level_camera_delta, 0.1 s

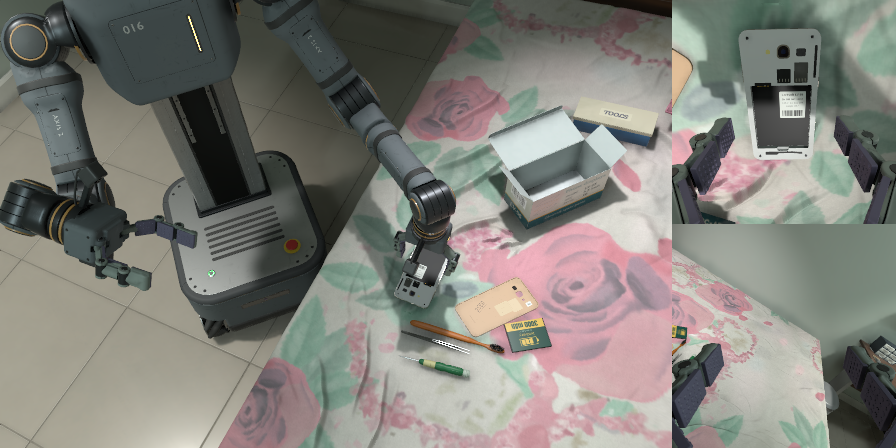R -291 703 450, 92 13 -36, -25 -50 -83, 106. L 60 1147 698, -5 99 9, -90 -8 43, 92. Camera 1204, -9 82 57, 99 11 0

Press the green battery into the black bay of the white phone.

R500500500 L500522499500500499500
